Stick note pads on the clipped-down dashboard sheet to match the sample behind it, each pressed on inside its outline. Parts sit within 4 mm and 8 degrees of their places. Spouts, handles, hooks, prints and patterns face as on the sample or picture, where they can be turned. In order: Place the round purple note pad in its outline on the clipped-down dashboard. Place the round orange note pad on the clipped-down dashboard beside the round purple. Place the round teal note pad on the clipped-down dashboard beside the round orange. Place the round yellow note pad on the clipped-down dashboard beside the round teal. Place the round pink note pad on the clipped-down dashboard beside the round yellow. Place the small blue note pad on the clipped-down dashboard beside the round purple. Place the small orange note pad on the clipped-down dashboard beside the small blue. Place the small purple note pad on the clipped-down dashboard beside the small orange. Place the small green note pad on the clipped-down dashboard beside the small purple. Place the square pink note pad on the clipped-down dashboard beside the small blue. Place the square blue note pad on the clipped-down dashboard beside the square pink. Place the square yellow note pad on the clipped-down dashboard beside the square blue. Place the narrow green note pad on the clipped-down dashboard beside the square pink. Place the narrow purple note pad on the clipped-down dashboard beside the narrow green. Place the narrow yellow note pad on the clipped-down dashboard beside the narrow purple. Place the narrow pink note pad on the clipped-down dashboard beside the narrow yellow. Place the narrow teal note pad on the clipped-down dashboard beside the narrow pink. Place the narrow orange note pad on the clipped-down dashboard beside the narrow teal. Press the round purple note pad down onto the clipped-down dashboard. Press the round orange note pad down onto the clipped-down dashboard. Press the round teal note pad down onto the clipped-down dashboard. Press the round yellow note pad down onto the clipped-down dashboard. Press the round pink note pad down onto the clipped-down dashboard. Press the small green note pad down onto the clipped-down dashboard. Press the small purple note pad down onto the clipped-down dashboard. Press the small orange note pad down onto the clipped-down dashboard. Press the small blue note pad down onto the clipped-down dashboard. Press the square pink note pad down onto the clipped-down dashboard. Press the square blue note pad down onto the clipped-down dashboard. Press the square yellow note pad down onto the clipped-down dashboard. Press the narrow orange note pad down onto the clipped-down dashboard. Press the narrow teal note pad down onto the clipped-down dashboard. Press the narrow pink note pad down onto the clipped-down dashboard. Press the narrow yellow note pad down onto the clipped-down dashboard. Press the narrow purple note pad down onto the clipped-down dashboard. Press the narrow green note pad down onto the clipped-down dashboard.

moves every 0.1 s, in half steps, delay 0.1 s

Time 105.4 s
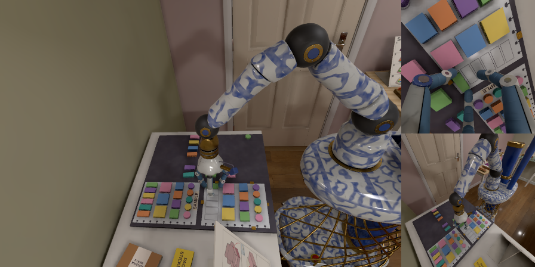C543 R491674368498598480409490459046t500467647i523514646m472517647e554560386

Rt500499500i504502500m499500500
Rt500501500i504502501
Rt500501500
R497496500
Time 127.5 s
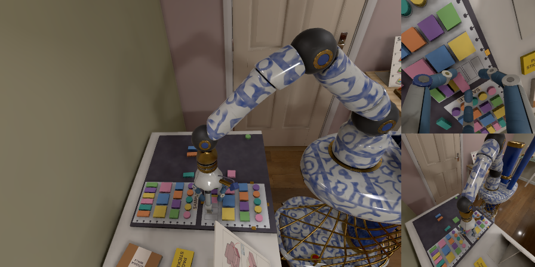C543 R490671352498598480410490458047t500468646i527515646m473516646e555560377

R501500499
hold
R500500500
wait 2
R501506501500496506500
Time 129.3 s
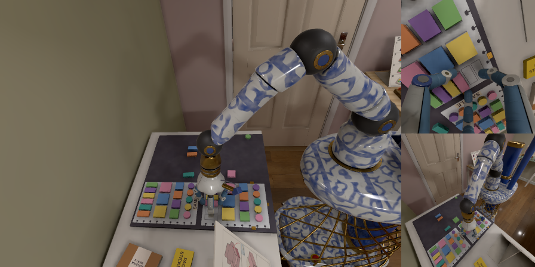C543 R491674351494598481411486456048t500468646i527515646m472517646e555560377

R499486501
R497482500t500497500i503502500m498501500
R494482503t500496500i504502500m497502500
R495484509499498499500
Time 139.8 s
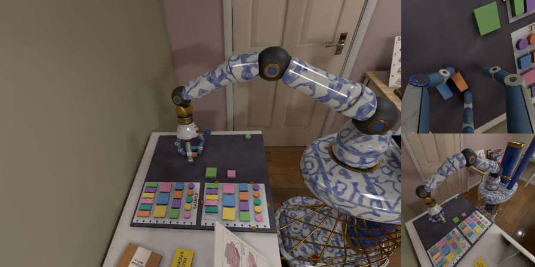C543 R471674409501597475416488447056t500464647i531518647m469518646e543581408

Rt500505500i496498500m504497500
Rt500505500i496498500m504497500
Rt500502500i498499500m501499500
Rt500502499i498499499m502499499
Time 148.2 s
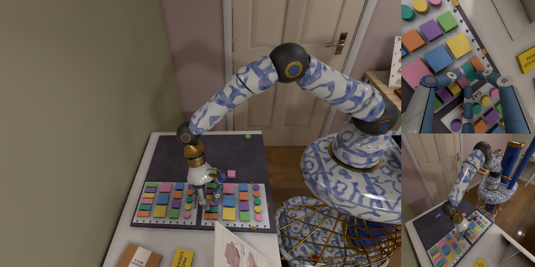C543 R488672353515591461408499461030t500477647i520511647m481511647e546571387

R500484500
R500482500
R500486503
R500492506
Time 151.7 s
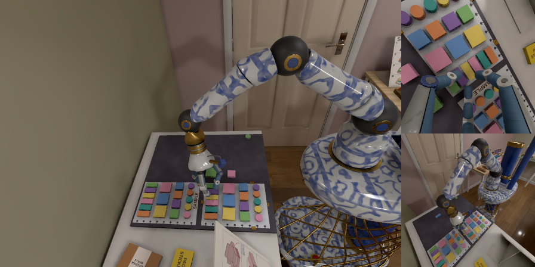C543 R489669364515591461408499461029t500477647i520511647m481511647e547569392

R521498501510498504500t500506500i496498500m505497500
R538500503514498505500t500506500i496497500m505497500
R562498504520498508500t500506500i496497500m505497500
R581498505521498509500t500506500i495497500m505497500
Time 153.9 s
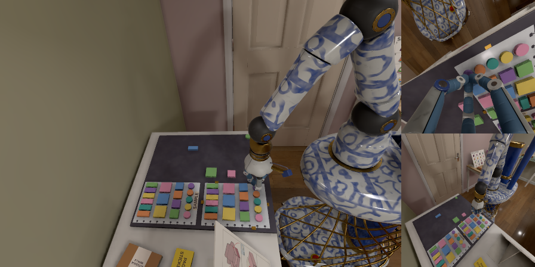C543 R531672369500600500410500457000t500494647i507505647m494504648e578544378

R499512499
R500512500m506497497
R500514500t500512493i486492491m515492490
R500506500t500519488i477487483m524486482
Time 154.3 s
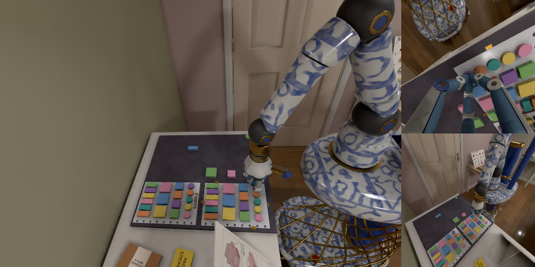C543 R530673369500600500410500457000t500494647i507504647m494504647e576544378

R501498499t500522486i474485479m527484478
R500494492t500522486m527484478
R498490482
R495494473t500522486m527483478
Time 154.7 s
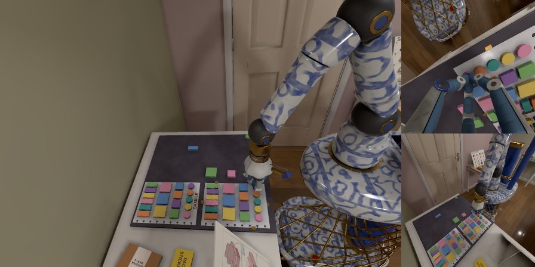C543 R530673368500600500410500457000t500495646i506504646m495504646e577544377

R496498469
R498502476
R498506487
R498510496
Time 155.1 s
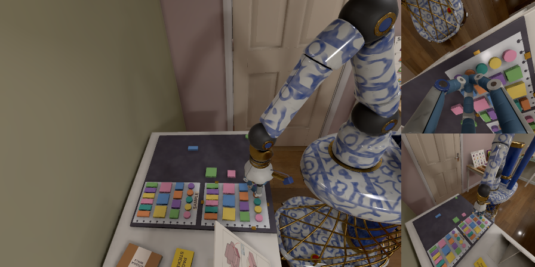C543 R530672362500600500410500457000t500495646i506504646m495504647e577545375

R501510499t500516490i481489486m521487484
R501510499t500509495i489494493m513492492
R500512500t500503498i497499498m505497497
R500506500500500500500t500511494i487493492m514492491
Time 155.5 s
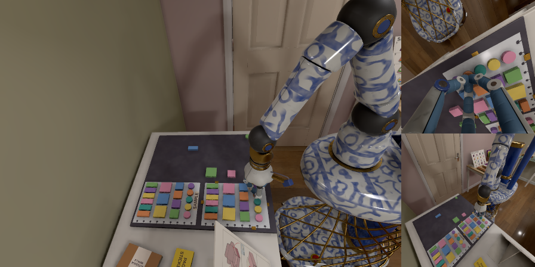C543 R529674362500600500410500457000t500494646i507504646m495504647e576545374

R501498499t500519489i478488484m523487483
R501494493t500522486i474485479m527484478
R500492483
R498494473t500521486
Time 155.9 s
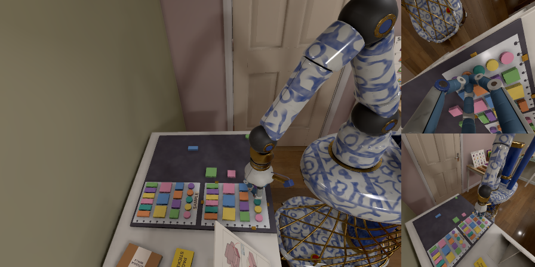C543 R530673361500600500410500457000t500495646i506504646m496504647e576545374

R498498468t500522487m527483478
R499502475
R500506486t500522486
R498508496
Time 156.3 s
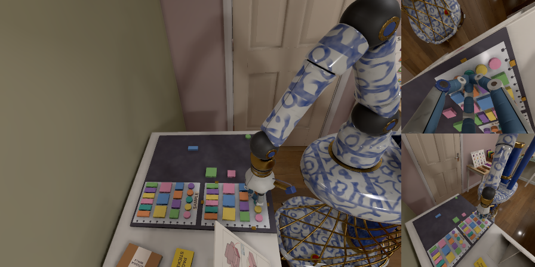C543 R529673355500600500410500457000t500496647i506504646m496505647e576545372

R499510499t500516490i481489486m520487484
R500512500t500509494i489494493m512492492
Rt500515490i481489487m520487485
R500506500t500521486i474485479m526483478
R501498499
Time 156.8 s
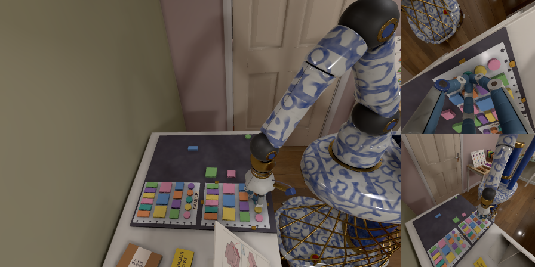C543 R529674355500600500410500457000t500495646i507504646m496504646e575546371

R501494493
R500492483t500522486m527483478
R498494473
R496498469
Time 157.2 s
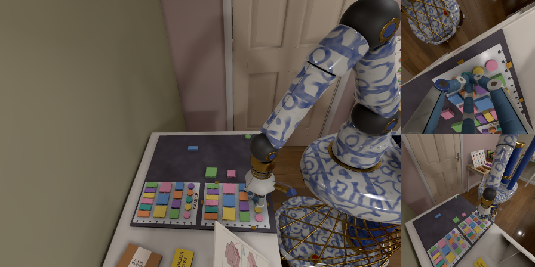C543 R529673353500600500410500457000t500495646i506504646m496504646e576546371

R498502476
R500506486
R500508494
R499510499t500516491i481489487m520487485
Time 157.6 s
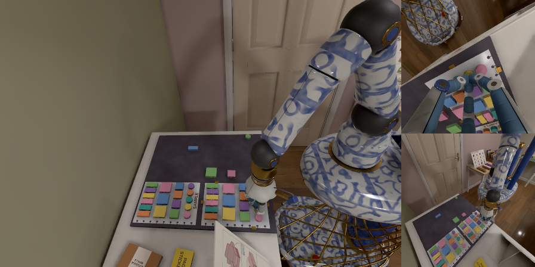C543 R529673348500600500410500457000t500495646i506504646m496504647e575547368

R500512500t500509495i489494493m512492492
Ri489494494m511492493
R501506501t500517490i480489486m521487485
R500498500t500522486i474485479m526484478
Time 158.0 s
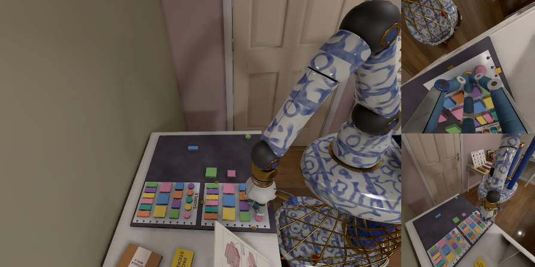C543 R529674348500600500410500457000t500495646i507504646m496504646e575547368

R498494493m527483478
R500492483t500522486
R499494472
R496498466
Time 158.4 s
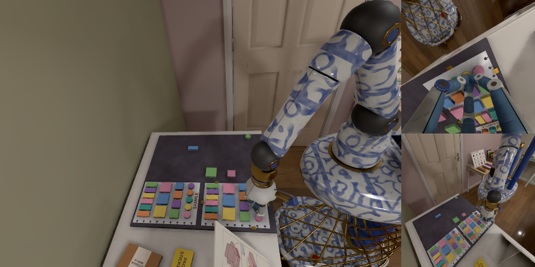C543 R529673346500600500410500457000t500495646i506504646m496504647e575547367

R496502475
R500506486
R501510496
R500512500t500516490i481489486m520487484
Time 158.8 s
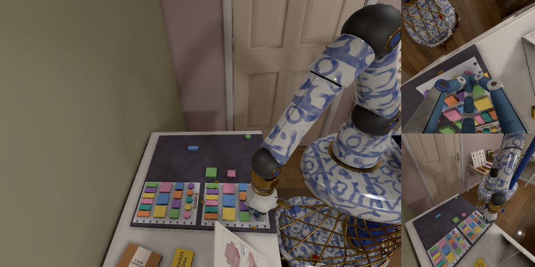C543 R528673340500600500410500457000t500495646i506504646m496504647e574548365

R500512500t500509495i488494493m512492492
R500514500i489494494m511492493
Rt500517490i480489486m520487485
Rt500522486i474485479m526483478
hold
Rt500522486
hold
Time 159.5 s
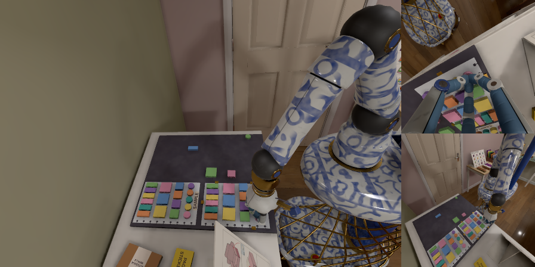C543 R528674340500600500410500457000t500495646i506503646m496504646e574548364

R500506500
R499498501
R487494502
R473492505e496504496
R458494507m527483478e486510495
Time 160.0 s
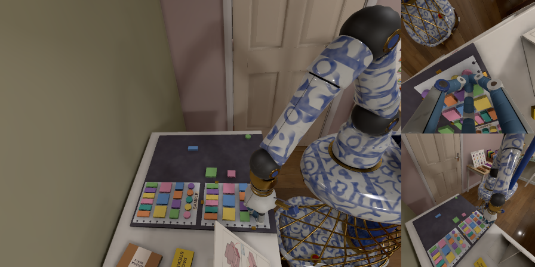C543 R526673341500600500410500457000t500495646i506503646m496504646e574548365

R451498508
R461502507
R479506505
R493508502
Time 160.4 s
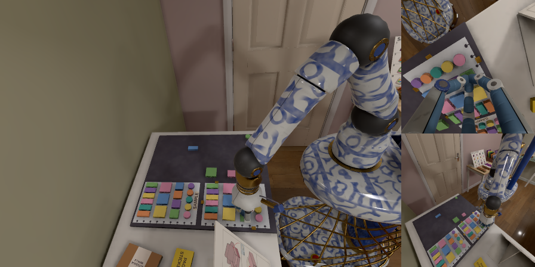C543 R518673342500600500410500457000t500495646i506503646m496504647e570551364

R497510500t500519488i477487483m524485481
R500512500t500513493i484492490m516489489
Rt500506497i493497496m508495495
R500506500t500513493i484492490m516490489
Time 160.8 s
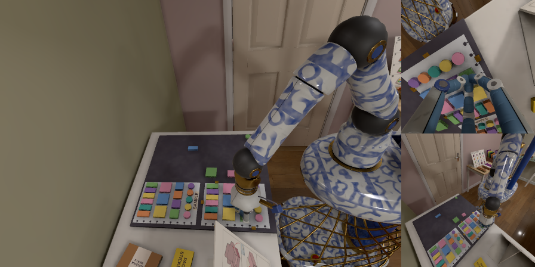C543 R517673342500600500410500457000t500495647i507503646m496504647e569552364

R501498501t500520487i475486481m524485480
R502494510t500522486i474485479m526483478
R503492523
R502494535i474486479
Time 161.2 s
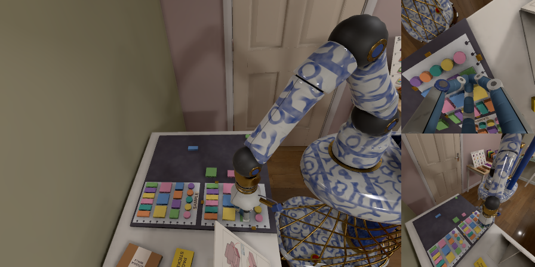C543 R517673343500600500410500457000t500495646i507503646m496504647e569552364

R503498541t500522486m526483478
R502502532
R503506517
R500508506i474485479
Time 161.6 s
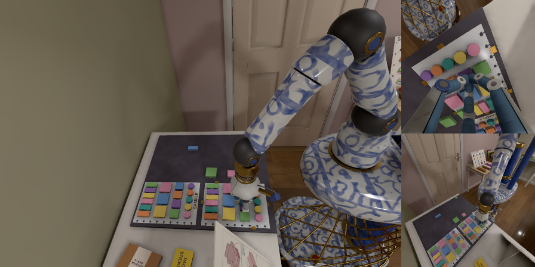C543 R518673351500600499410500457000t500495646i506503646m496505647e570550368

R501510501t500516490i481489486m520487485
R500512500t500509495i488494493m512492492
R500512500t500516490i481490486m519487485
R500506500t500521486i474486479m526483478
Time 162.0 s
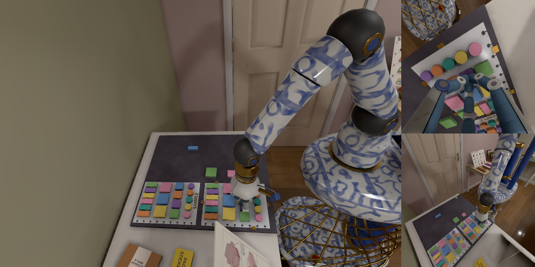C543 R518674351500600500410499457000t500495646i507504646m496505646e569550368

R501498501
R503494511t500522486i474485479
R503490523
R502492535
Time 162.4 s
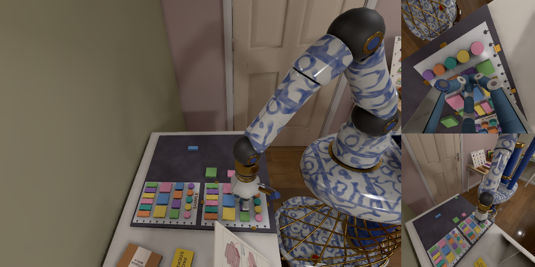C543 R518673352500600500410500457000t500495646i507503646m496505646e570550369

R503498544m526482478
R504504534
R502506518
R500508506
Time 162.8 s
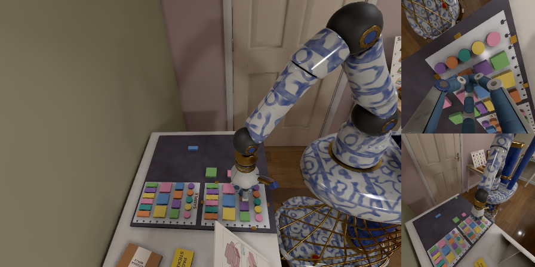C543 R519673360500600499410500457000t500495646i507503646m496505647e571549373

R500510503t500516490i480490486m520487485
R500512500t500509495i488494493m512491492
R500512500i489495494m511492493
R500506500t500517490i479489486m520486485
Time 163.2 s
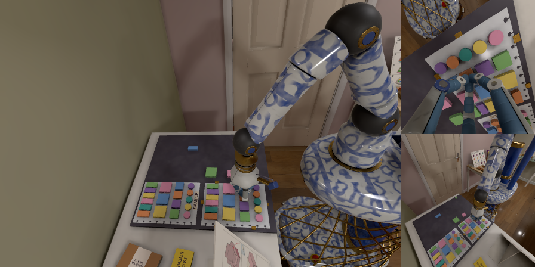C543 R519674360500600500410499457000t500495646i507503646m496505646e570549373

R500498503t500522486i473486479m526483478
R500494511i473485479
R503492523t500522486
R504492534
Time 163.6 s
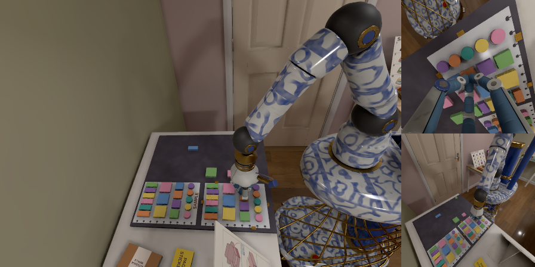C543 R519673362500600500410500457000t500495646i507503646m496505647e570549373

R503496541
R502502532
R502508518
R500510506
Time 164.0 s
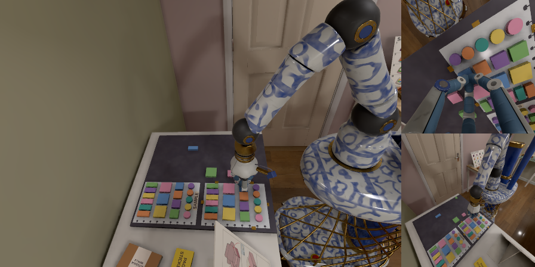C543 R519673369500600499410500457000t500495646i507503646m496505647e571547377

R500510503t500516490i480490486m520486485
R500510500t500509495i488494493m512491492
R500514500t500516490i480490486m519487485
Rt500521486i474486479m525483478
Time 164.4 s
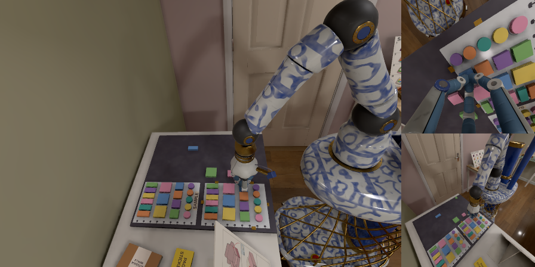C543 R519674369500600500410500457000t500495646i507503646m497505646e570548377

hold
Rt500522486i473486479m526482478
hold
R500512500
R500504500
R497496500
R484492499
R469490498
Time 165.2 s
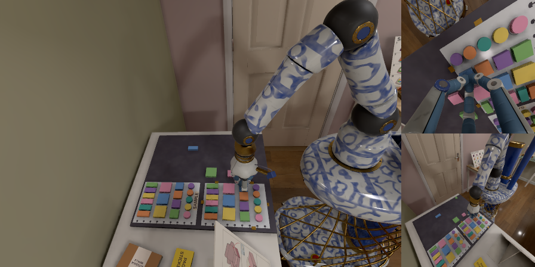C543 R519673369500600500410500457000t500495646i507503646m497505647e570548377

R450494497
R441500499
R455504498
R474506498
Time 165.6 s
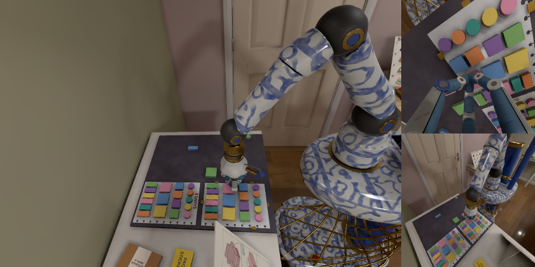C543 R510672369500600500410500457000t500495646i507503646m497505647e566551377

R490508499
R497510500t500516491i480490487m519486485
R500510500t500509495i488494493m512491492
R503512500i488495494m511492493
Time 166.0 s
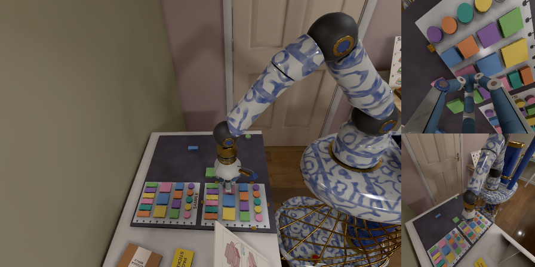C543 R506673369500600500410500457000t500495646i507503646m497505647e563553377

R503506500t500517490i479489486m520486485
R501498499t500522486i473486479m526483478
R500494486m526482478
R498490470t500522486i473486479
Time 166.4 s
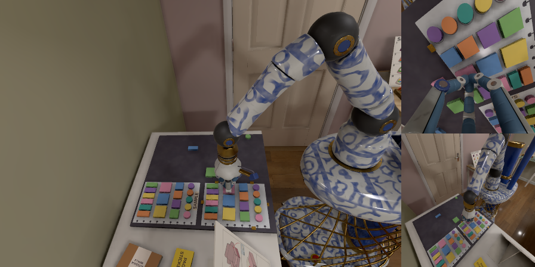C543 R506673369500600500410500457000t500495646i507503646m497505647e563553377

R497494453
R497498445
R497502456
R499506477
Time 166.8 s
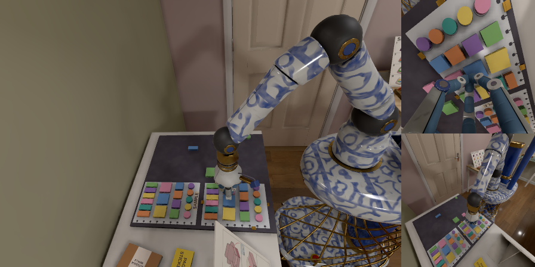C543 R506672360500600500410500457000t500495646i507503646m497505647e563554373

R500510492
R500510497t500516490i480490486m519486485
R500510500t500509495i488495493m511491492
R500512500t500503498i496499498m503496497
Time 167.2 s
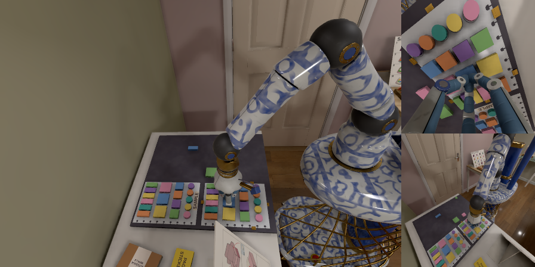C543 R505673357500600500410500457000t500495646i507503646m497505647e563555371

R500506500t500511494i486494492m513491491
R501498499t500518489i477489484m522486483
R498494487t500522486i473486479m526483478
R496490472
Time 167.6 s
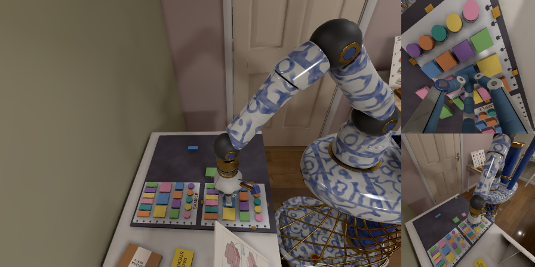C543 R506673356500600500410500457000t500495646i507503646m496505646e563555371

R496494455
R497498445t500522486i473486479m525482478
R497502456
R499506477
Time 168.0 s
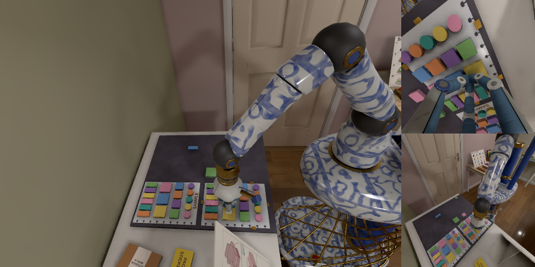C543 R505672348500600500410500457000t500495646i507503646m497505646e563556367

R498508493
R500510497t500516490i480490486m519486485
R500512500t500509495i488495493m511491492
R500512500t500508495m510491493
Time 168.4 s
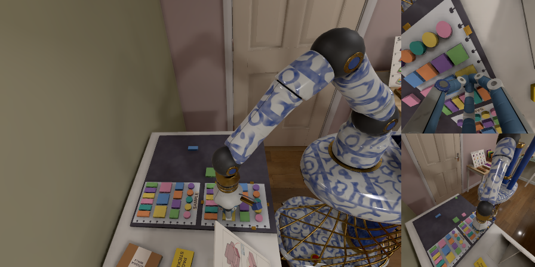C543 R504674345500600500410500457000t500496646i507503646m497505646e562557365

R500514500t500516490i479489486m520486485
Rt500521486i473486479m525483478
Rt500522486i473486479m526482478
hold
R503512500
R503504500
R500496500
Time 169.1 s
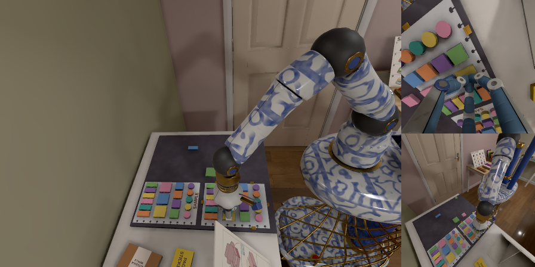C543 R504674345500600500410500457000t500495646i507503646m497505646e562557365

R484492499
R465490500
R442494497
R431498498
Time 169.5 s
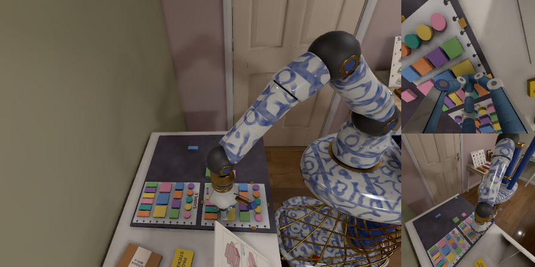C543 R499672344500600500410500457000t500495646i507503646m497505646e560558365

R446504499
R472506498
R490508499
R497510500t500516490i480490486m519486485
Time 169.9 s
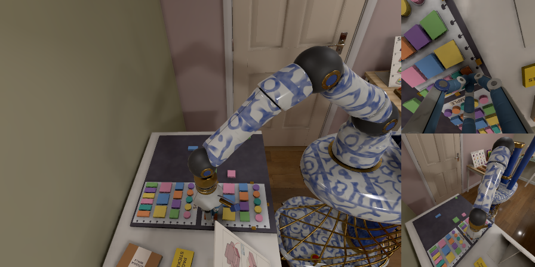C543 R490673344500600500410500457000t500495646i507503646m497505646e554565365

R500512500t500509495i487495493m511491492
Ri488495493m510491493
R500504500t500517490i479490486m519486485
R500496503t500522486i473486479m525483478
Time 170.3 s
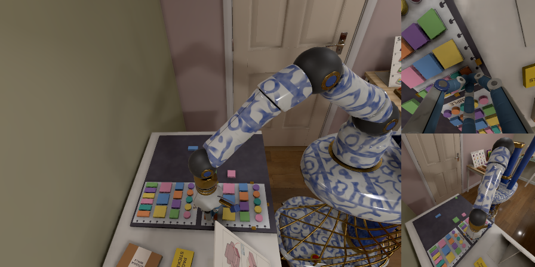C543 R490674344500600499410500457000t500495646i508503646m497505646e554565365

R502492507m525482478
R503490514
R503494523
R502498527
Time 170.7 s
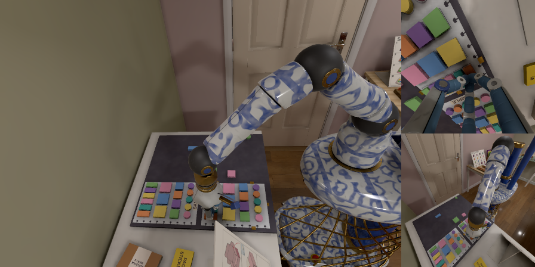C543 R490672346500600499410500457000t500495646i508502646m497505646e554564366

R502502521
R500506511
R500510506
R501510501t500516490i479490486m519486485
